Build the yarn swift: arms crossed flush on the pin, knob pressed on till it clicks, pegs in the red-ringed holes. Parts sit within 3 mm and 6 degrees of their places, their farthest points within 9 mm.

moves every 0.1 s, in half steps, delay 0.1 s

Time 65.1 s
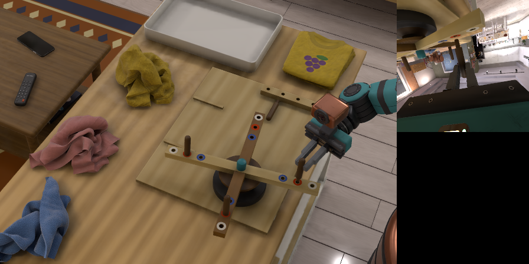C549 R570800479432524431571500430015

hold
R502504499
R502512499501500502500
R502518499
R502522499
R502520499
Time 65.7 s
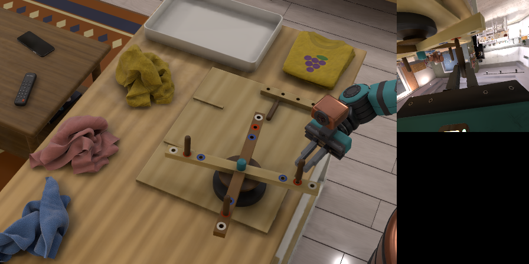C549 R570801479432524431571500430015

R502520499
R502520499
R500520500
R500516500
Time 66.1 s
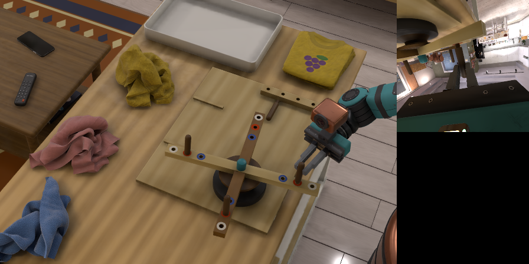C549 R570804479432523431571500430015

hold
hold
hold
R502500499
R502498499502500499515
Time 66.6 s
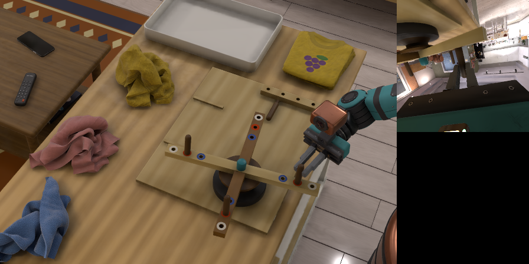C549 R570806479432523431571500430015

R502496499
hold
hold
R504494501
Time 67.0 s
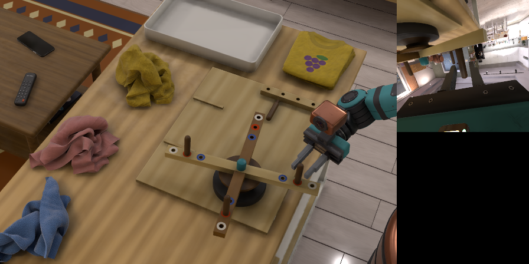C549 R570806479432524431571500430030

R514484513
R526472528502500499508
R534464555508498492500
R532466578517494485500
